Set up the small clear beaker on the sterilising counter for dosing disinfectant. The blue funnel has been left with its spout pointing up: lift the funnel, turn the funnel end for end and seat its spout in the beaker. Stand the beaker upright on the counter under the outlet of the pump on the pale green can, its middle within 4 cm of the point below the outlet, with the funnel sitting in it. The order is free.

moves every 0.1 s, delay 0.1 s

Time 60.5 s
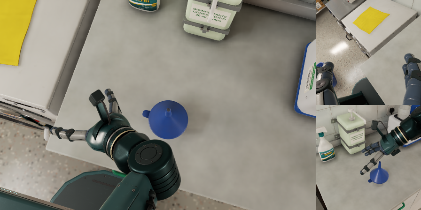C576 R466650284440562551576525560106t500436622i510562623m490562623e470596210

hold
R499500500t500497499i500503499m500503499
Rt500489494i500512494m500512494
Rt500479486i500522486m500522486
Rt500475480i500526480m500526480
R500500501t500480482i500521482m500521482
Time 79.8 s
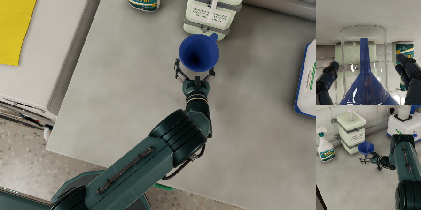C576 R531729339503538593400500503089t500448622i510551624m490552624e511654271

hold
R499499497
R499498493
R499497485
R499496476
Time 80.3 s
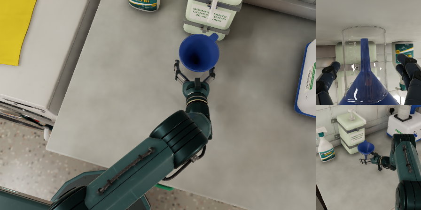C576 R531728335503538593400500503089t500448622i510551624m490552624e512653270

R499495470
R499493468
R499489467
R498482467
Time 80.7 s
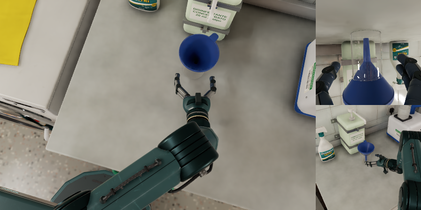C576 R531724321503538592400500503089t500448622i510551624m490552624e516648262

R498477468
R498475469
R498478475
R498484483
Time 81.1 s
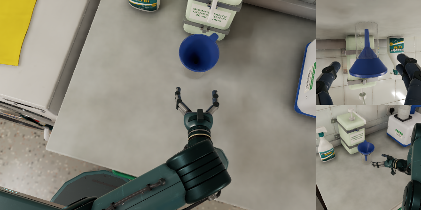C576 R530716310503538592400500503089t500448622i510551624m490552624e519638253

R499490490
hold
hold
hold
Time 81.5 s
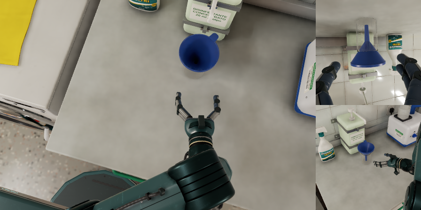C576 R530713308503538592400500503089t500448622i510551624m490552624e519635251

hold
hold
hold
hold
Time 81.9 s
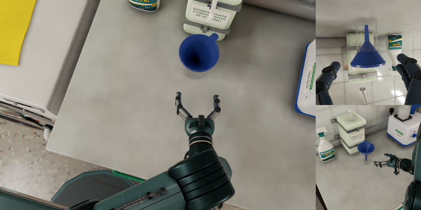C576 R530714308503538593400500503089t500448622i510551624m490552624e519635251

hold
hold
hold
hold
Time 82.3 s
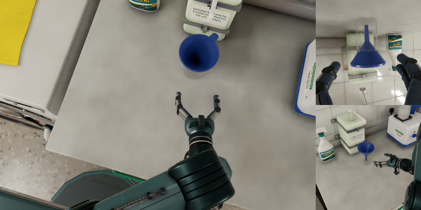C576 R530714308503538593400500503089t500448622i510551624m490552624e519636251

done
